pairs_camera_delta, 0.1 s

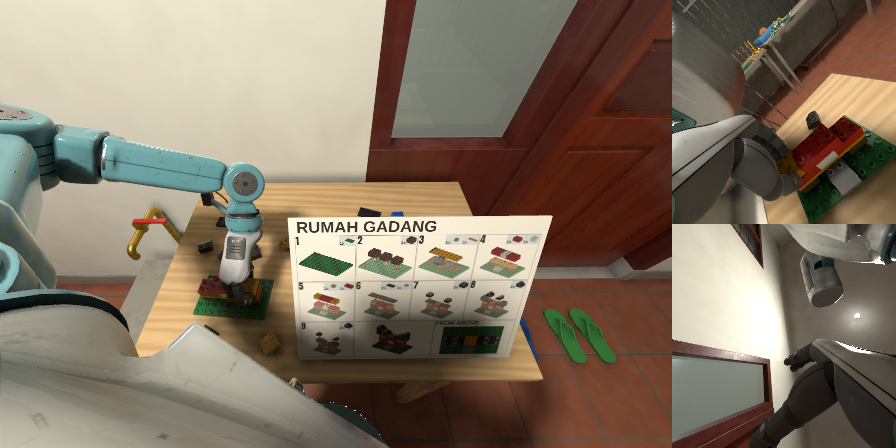R 355 43 166, 24 -94 26, -68 -35 -64, 96, tips 15 -12 123, 21 106 124, 4 106 125. L -188 127 556, 0 62 78, 8 -78 62, 26, tips 15 -28 124, 20 -68 125, 3 -69 125. Base. Head 29 52. Camera 586, 0 -62 -78

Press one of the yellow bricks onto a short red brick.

R: position x=+0 y=+0 z=+0 index index_x=+0 index_y=+0 index_z=+0 middle middle_x=+0 middle_y=+0 middle_z=+0 | L: position x=+0 y=+5 z=+6 grip=-15 thumb thumb_x=+2 thumb_y=-24 thumb_z=-8 index index_x=+0 index_y=+17 index_z=-5 middle middle_x=+0 middle_y=+8 middle_z=-2
